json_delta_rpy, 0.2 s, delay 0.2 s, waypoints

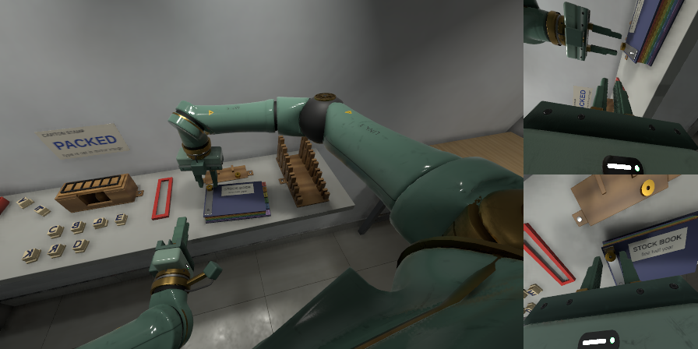R 555 -128 70, 0 0 -100, -51 -86 0, 32. L 446 -19 83, 90 -42 -10, -9 4 -100, 12. Base. Head -33 46. Camera 134 -44 514, 58 -38 -72, -55 -83 0

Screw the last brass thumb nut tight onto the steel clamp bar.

{"right": {"position": {"x": 5.7, "y": -27.7, "z": 10.0}, "rotation": {"roll": 0.0, "pitch": 0.1, "yaw": 49.0}}, "left": {"position": {"x": -0.5, "y": -1.0, "z": 0.3}, "rotation": {"roll": -0.3, "pitch": -0.1, "yaw": 0.0}}, "base": {"forward": 0.2, "left": 0.4, "turn_left": 0.0}, "head": {"pan": 0.7, "tilt": 0.0}}
